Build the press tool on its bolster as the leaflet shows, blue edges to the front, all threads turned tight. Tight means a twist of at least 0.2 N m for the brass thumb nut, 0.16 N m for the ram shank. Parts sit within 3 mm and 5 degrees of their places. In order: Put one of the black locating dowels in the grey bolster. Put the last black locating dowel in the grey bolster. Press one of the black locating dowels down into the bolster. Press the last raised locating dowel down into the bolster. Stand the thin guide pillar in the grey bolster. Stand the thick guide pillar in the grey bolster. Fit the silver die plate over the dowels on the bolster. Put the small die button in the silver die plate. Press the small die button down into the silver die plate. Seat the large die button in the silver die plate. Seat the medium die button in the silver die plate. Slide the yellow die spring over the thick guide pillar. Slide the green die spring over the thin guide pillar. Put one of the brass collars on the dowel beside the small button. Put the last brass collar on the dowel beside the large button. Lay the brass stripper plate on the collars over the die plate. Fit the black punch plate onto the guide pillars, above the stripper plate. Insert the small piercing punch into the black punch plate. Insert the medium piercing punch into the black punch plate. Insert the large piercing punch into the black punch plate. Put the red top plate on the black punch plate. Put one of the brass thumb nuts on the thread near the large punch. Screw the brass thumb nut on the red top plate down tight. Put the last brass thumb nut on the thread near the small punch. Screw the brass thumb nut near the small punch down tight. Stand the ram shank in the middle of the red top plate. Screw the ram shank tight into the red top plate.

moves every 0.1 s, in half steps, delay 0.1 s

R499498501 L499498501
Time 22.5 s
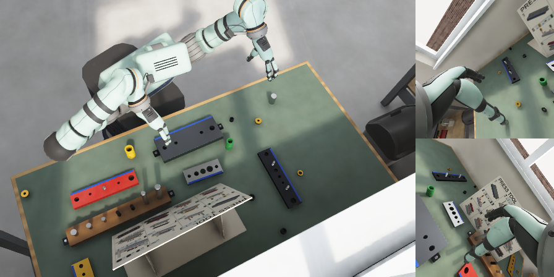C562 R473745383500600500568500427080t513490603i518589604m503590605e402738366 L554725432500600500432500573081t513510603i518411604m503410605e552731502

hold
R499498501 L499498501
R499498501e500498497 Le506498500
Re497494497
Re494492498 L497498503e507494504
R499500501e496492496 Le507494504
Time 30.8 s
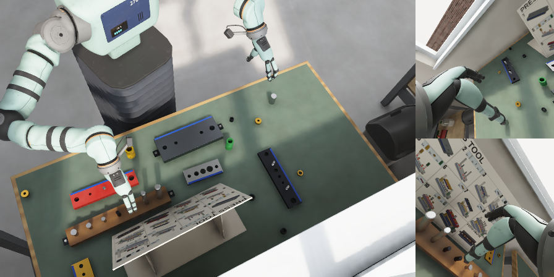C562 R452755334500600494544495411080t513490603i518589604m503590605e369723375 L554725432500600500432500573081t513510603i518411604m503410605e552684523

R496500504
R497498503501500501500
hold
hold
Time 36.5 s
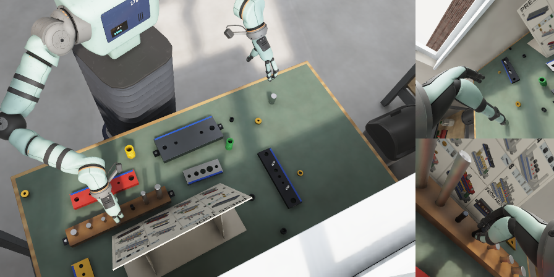C562 R439792330500600500544500410008t513529605i520550606m505550605e362738382 L554725432500600500432500573081t513510603i518411604m503410605e552684523

Rt500502500i499499500m500499500
Rt500507498i499498499m500498499
Rt501512496i498496498m500497498
Rt501514494i499494497m500494497
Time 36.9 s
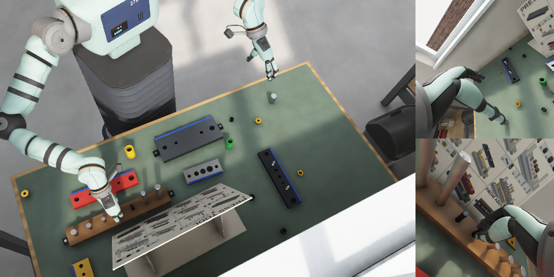C562 R439792330500600500544500410005t513531605i520548606m505549606e362738382 L554725432500600500432500573081t513510603i518411604m503410605e552684523

Rt501512495
hold
Ri498494498
hold
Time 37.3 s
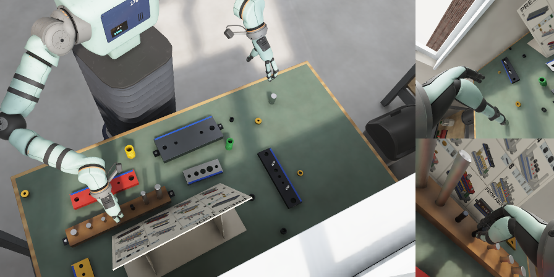C562 R439792330500600500544500410003t513532604i521548605m506548605e362738382 L554725432500600500432500573081t513510603i518411604m503410605e552684523

hold
R500480503 L496506499496512499500
R500460503 L488520495491526498500
R502436507 L481538491487546497500
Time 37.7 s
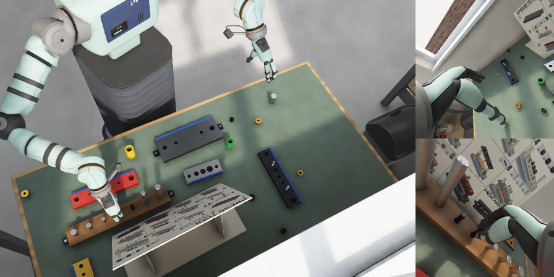C562 R439790330500600500544500410004t513532604i520548605m506548605e361737382 L553726431501600498437502577081t513510603i518411604m503410605e553685523

R507418514 L477552487481564497500
R519416533 L474558485476572500500
R532426552 L473562482475576504500
R546452572 L475564480478576507500
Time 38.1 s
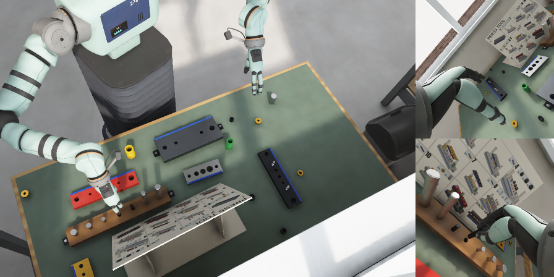C562 R442774335500600499544499410004t513532604i520548605m506548605e360730380 L547738427497599484480515597081t513510603i518411604m503410605e555696529

R556480587 L476562479478572510500
R561500594 L480554480479564511500
R563510595 L482544484484554510500
R563512598 L485530490488538508500
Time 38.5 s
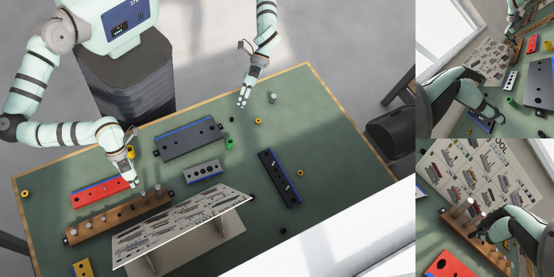C562 R455771354500600499544500410004t513532604i520548605m506548605e368731377 L542751422479595476529530591081t513510603i518411604m503410605e555714527

R561512600 L490516496493524505500
R561512600 L494504500
R560512598 L496498502500502500500
R560514598 L497498503
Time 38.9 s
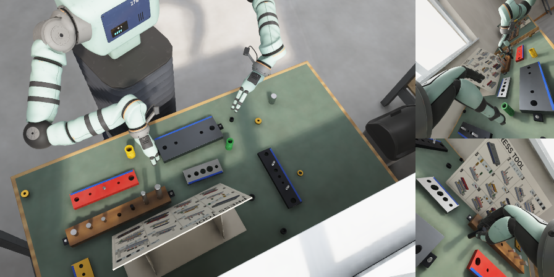C562 R469774376500600499544500410004t513532604i520548605m506548605e384740377 L540755420473593475541535584081t513510603i518411604m503410605e554723522

R560514595
R553514585
R543518570
R526530547
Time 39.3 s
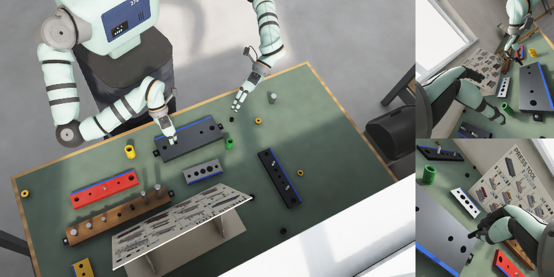C562 R482778395500600499544500410004t513532604i520548605m506548605e404748382 L540755420472593476541534584081t513510603i518411604m503410605e554723522

R511538523
R502532510
R497522503m499493497
R497512500
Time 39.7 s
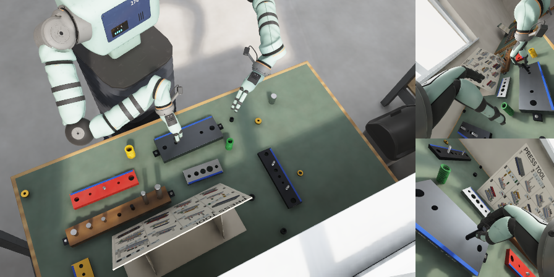C562 R485786400500600500544500410004t513532604i520548605m506548605e409753386 L540755421473593476541534584081t513510603i518411604m503410605e554723522

hold
hold
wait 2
R497496500
R496496499 L496494502
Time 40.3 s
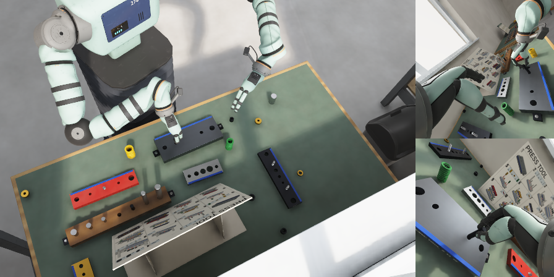C562 R485787400500600500544500410003t513532604i520548605m505548605e409754386 L540755421472593475541534584081t513510603i518411604m503410605e554723522

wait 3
L497496500
hold
hold
R496496504490500496500t500510497m500495497
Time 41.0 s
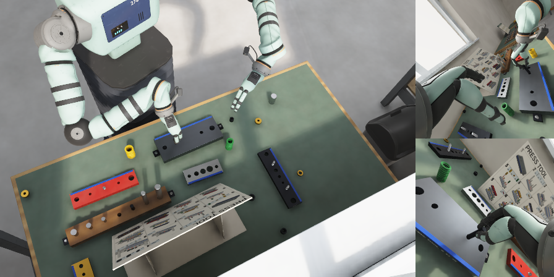C562 R485787400500600500544500410003t513532604i520548605m505548605e409753386 L540755420473593476541534584081t513510603i518411604m503410605e554723522

R493496507481500494500
R495498506486500495500
hold
R497502503
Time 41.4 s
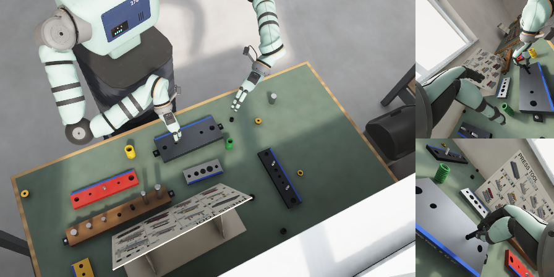C562 R484787401503599490544490411004t513531605i520548605m505548605e409755387 L540755421473593475541534584081t513510603i518411604m503410605e554723522

R497506500
R497508500
R497508500
hold
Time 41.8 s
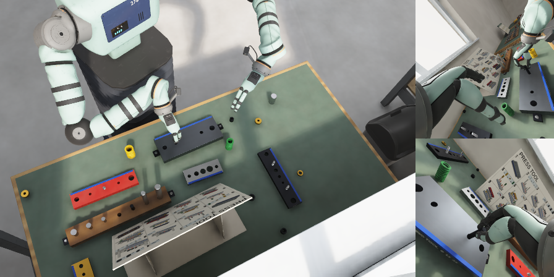C562 R484789401503600491544490411004t513531605i520548605m505548605e408755387 L540755420472593476541534584081t513510603i518411604m503410605e554723522

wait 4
Rt500506498i500497499m500497499
Rt500501500i500499500m500499500
Rt500499500i500501500m500501500
Rt500498500i499502500m500502500
Rt500498500i499503500m500503500
R499498501t500497500i500503500m500503500
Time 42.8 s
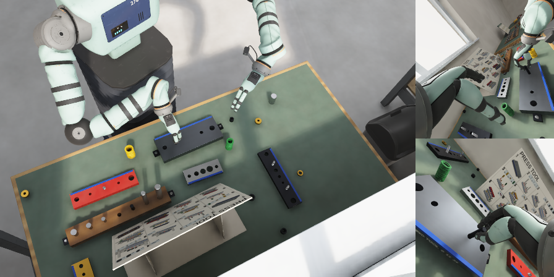C562 R484789401503600491544490411008t513529605i520550606m505549605e408755387 L540755420472593476541534584081t513510603i518411604m503410605e554723522

Rt500492500i500508500m500508500
Rt500492500
hold
hold
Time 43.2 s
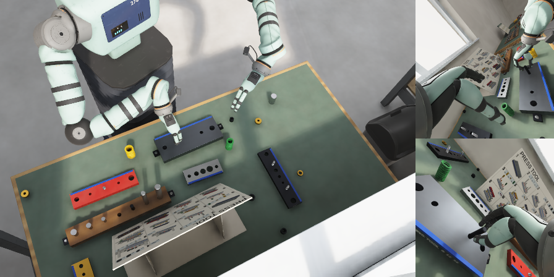C562 R484789401503600490544490411022t513522605i520557606m505557605e408755388 L540755420473593475541534584081t513510603i518411604m503410605e554723522

Rm500501501
hold
R497488500m500501500
R497472500
R494456495
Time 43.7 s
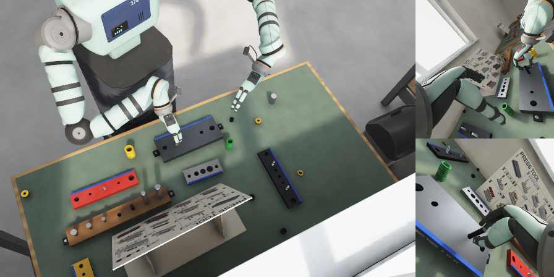C562 R484789401503600491544490411025t513520605i520559606m505558606e408755388 L540755420473593476541534584081t513510603i518411604m503410605e554723522

R487442481501500501500e495478482
R475440456503500500500e475462468
R460450427503500500500
R451460411503500503500
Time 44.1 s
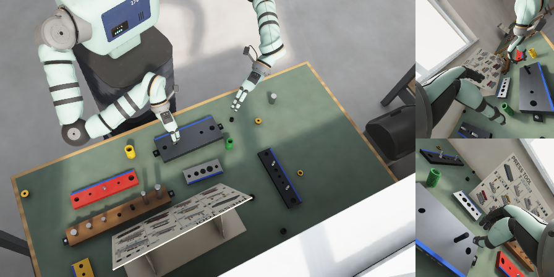C562 R482778395503600492544491411025t513520605i520559606m505559605e406751384 L540755421472593475541535584081t513510603i518411604m503410605e554723522

R446460404503500503500
R447458403503502500500
R449458404503502500500
R446460404501500501500
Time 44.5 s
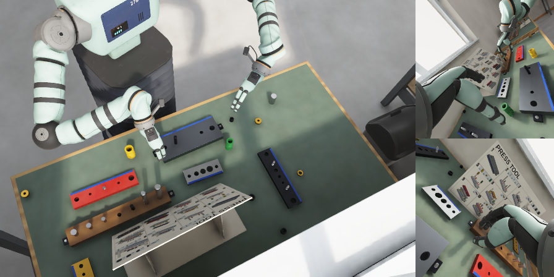C562 R471769374502600495544494410025t513520605i520559606m505559605e389740376 L540755420473593476541534584081t513510603i518411604m503410605e554723522

R447462403501500501500
R449474407503500503500
R452488412501500501500
R459508426503500500500
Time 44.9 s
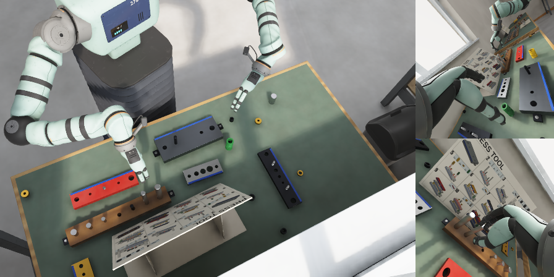C562 R459762353501600497544497410025t513520605i520559606m505559605e374730375 L540755420473593475541534584081t513510603i518411604m503410605e554723522

R467528441
R475546456
R483560471501500501500
R489564485
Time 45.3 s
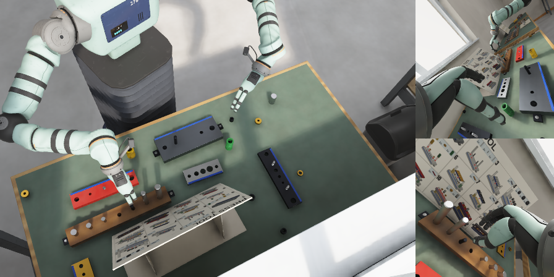C562 R452768338501600499544499410025t513520605i520559606m505559605e368730377 L540755420473593476541534584081t513510603i518411604m503410605e554723522

R494564492
R499554499500502500500
R499536501
R499520504
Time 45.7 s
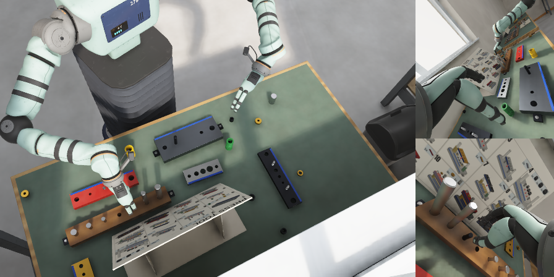C562 R450782336500600500544500410025t513520605i520559606m505559605e368737379 L540755420473593476541534584081t513510603i518411604m503410605e554723522

hold
hold
R499496501
hold
hold
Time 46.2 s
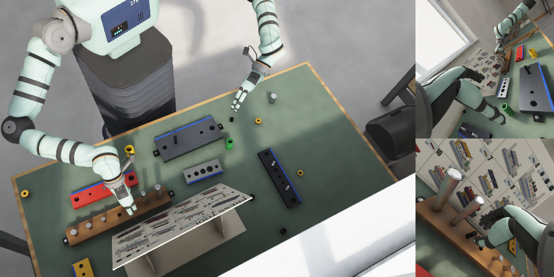C562 R450785336500600500544500410025t513520605i520559606m505559605e368738380 L540755420473593476541534584081t513510603i518411604m503410605e554723522

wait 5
R500496503
hold
hold
hold
R500506503
R500516503500498500500
R501522501
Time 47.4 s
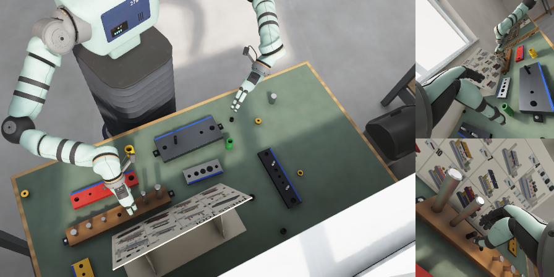C562 R450786336500600500544500410025t513520605i520559606m505559605e369739380 L540755420473593476541534584081t513510603i518411604m503410605e554723522

R501522501
R499518501
R500514503
R500506503
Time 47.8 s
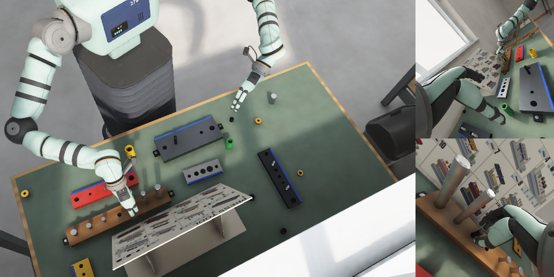C562 R451791336500600500545500410025t513520605i520559606m505559605e369741381 L540755420473593476541534584081t513510603i518411604m503410605e554723522

hold
hold
Rt500506500i500494500m500495500
hold
Rt500506500i500494500m500495500
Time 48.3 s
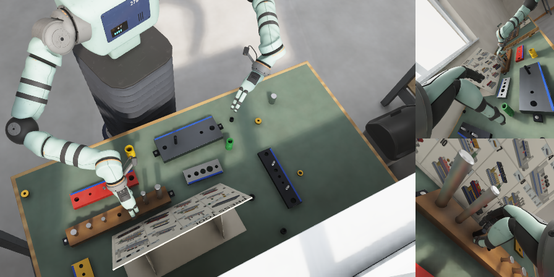C562 R451792336500600500545500410023t513521605i520557606m505558605e370742381 L540755420473593476541534584081t513510603i518411604m503410605e554723522

Rt500506500i500493500m500495500
Rt500505500i500494500m500495500
Rt500506500i500493500m500495500
Rt500506500i500493500m500495500
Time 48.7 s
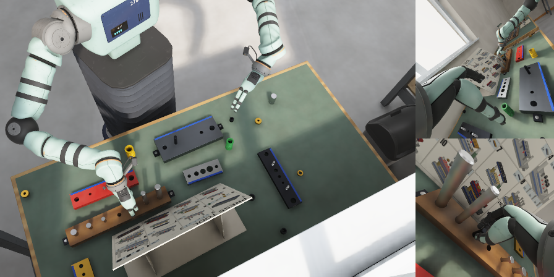C562 R451792336500600500545500410008t513529605i520549606m505551605e370742381 L540755420473593476541534584081t513510603i518411604m503410605e554723522

R499498501t500503499i500497499m500499499
Rt501508497i499497498m500497498
Rt501512495i499496497m500495497
Rt501513495i499495498m500494497
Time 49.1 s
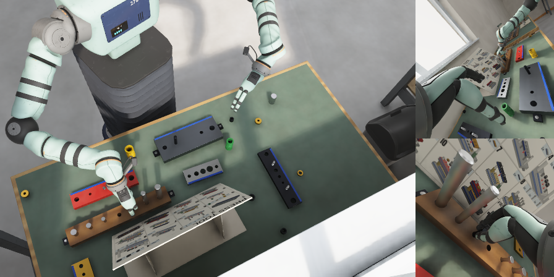C562 R451793336500600500545500410004t513530605i520545606m505550605e370742381 L540755420473593476541534584081t513510603i518411604m503410605e554723522

Rt501513495i499494498m500493497
Rt501512496
hold
Rm499492497
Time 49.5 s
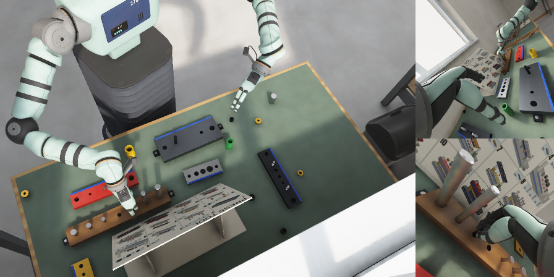C562 R451793336500600500545500410002t513532604i521544605m506550605e370742381 L540755420473593476541534584081t513510603i518411604m503410605e554723522

R499488501
R499470501
R500446503500498500500
R503422505500496500500
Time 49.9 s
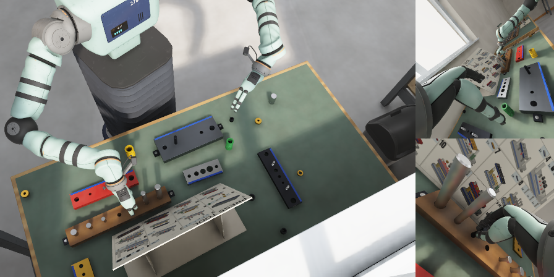C562 R451790336500600500544500410001t513532604i521544605m505550606e369741381 L540755420473593476541534584081t513510603i518411604m503410605e554723522

R505404510500496500500
R510390516500494500500
R520388528500492500500
R533396545500494500500
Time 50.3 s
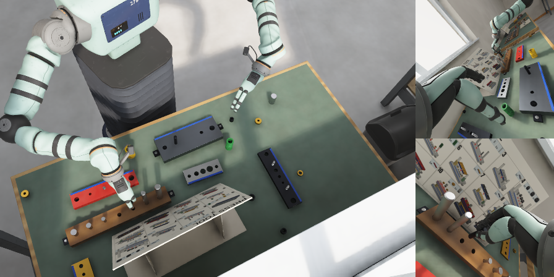C562 R452770338500600500548500412001t513532604i521544605m505550606e368731377 L540755420473593476541534584081t513510603i518411604m503410605e554723522

R545414561500494500500
R559440579500492500500
R565470589500492500500
R568496592501494501500
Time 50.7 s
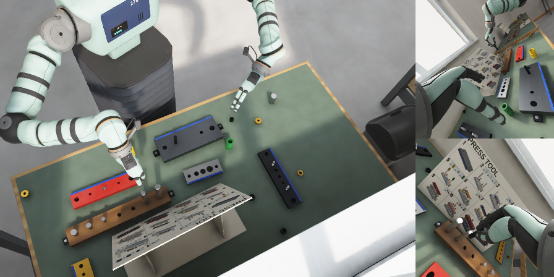C562 R462752351500600499552499415001t513533604i521544605m505550606e376724373 L540755420473593476541534584081t513510603i518411604m503410605e554723522

R570516593501494501500
R568530592500492500500
R565538589501492499500
R561544588501494499500i498497499m500491496
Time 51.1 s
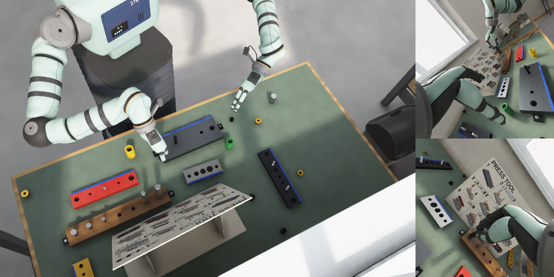C562 R477755371499600499557500418001t513533604i521544605m505550606e393727372 L540755420473593476541534584081t513510603i518411604m503410605e554723522

R561544588501494499500e579544525
R562544587500492500500
R562546587500492500500
R562546587500494497500
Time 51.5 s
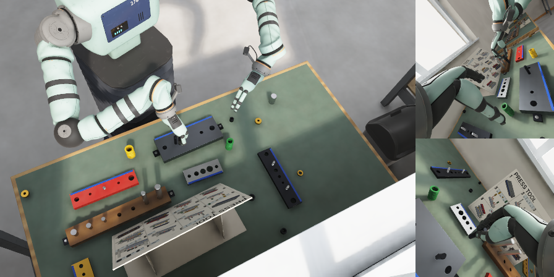C562 R492766390499600500561500421002t513532604i520544605m505550606e411736377 L540755420473593476541534584081t513510603i518411604m503410605e554723522

R559544581500494497500
R551542572501494499500
R537542554501494499500
R520546531
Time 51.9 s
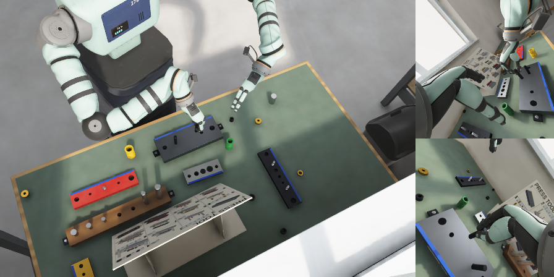C562 R505777408499600499565500424002t513532604i520544605m505550606e427743387 L540755421473593476541534584081t513510603i518411604m503410605e554723522

R507544514500498500500
R499532504500498500500
R497516500
R497506500
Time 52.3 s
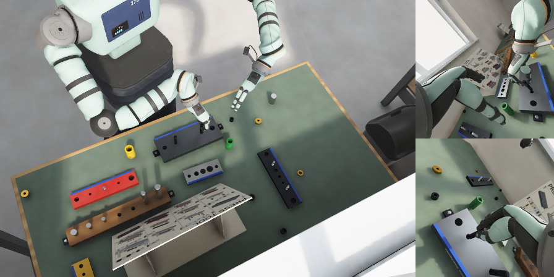C562 R509786413499600499566500425002t513532604i520544605m505550606e429747391 L540755421473593475541534584081t513510603i518411604m503410605e554723522

hold
hold
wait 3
R496496499
Rt500511496
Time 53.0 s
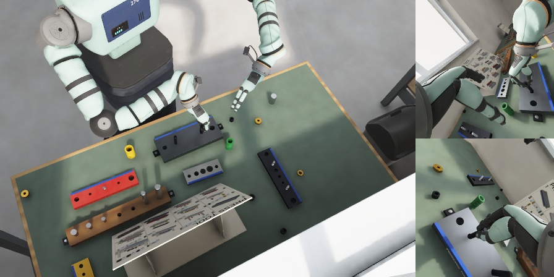C562 R509787413499600500566500425002t513532604i520544605m505550606e429748391 L540755421472593475541534584081t513510603i518411604m503410605e554723522

R496496499
hold
hold
hold
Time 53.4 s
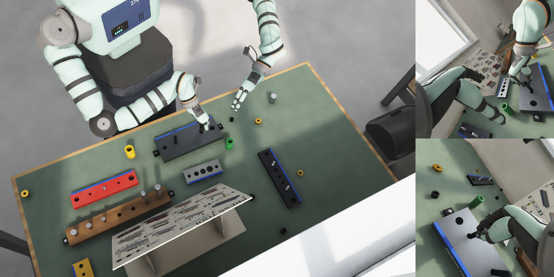C562 R508787412499600500566500425002t513532604i520544605m505550606e429748391 L540755421472593475541534584081t513510603i518411604m503410605e554723522

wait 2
R499496504491500495500
R499496507484500491500
R498496506490500494500
R496498504497500497500
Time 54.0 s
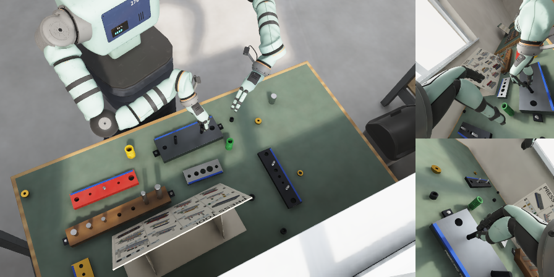C562 R509787413503600493566492425002t513532604i520544605m505550606e429749392 L540755421472593475541534584081t513510603i518411604m503410605e554723522

R497502500i500497499m499491495
R499506499
R497506500
R496506502
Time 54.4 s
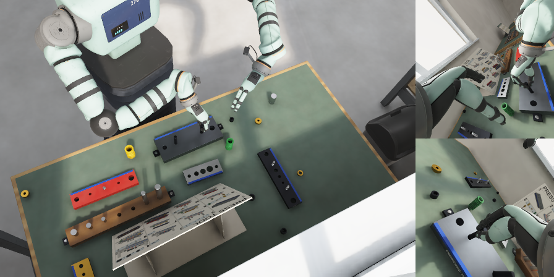C562 R509789413504600492566492425001t513532604i520544605m504549605e429749392 L540755421472593475541534584081t513510603i518411604m503410605e554723522

R497502500
hold
hold
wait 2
R497498497503500500500
